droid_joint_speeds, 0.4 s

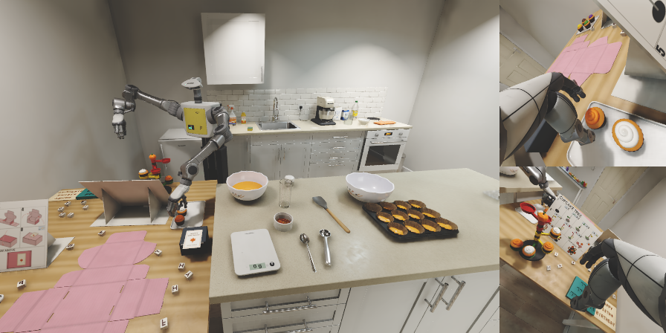R joints 114 91 -109 127 93 -41 24, 582 -291 379, 0 0 -100, 82 57 0, 74, tips 11 6 134, 26 95 135, 7 96 135, -11 44 71. L joints 71 50 -92 59 81 -29 27, 843 380 93, 0 0 -100, -99 14 0, 73, tips 11 -6 134, 26 -95 135, 7 -96 135, -11 -43 71. Torso joints 773. Base. Camera 1552 1125 779, -83 -37 -41, -40 92 -1

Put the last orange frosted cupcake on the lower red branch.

[0.00, 0.00, 0.00, 0.00, 0.00, 0.00, 0.00, 0.29, 0.000, 0.000, 0.000, 0.000, 0.000, 0.000, 0.000, 0.000, 0.000, 0.000, 0.000, 0.000, -0.11, -0.20, 0.07, -0.32, 0.14, 0.05, -0.25, 0.37, -0.001, -0.007, 0.000, 0.000, 0.005, 0.000, 0.000, 0.004, 0.000, 0.000, 0.001, 0.003, 0.000, 0.000, 0.000, 0.000]
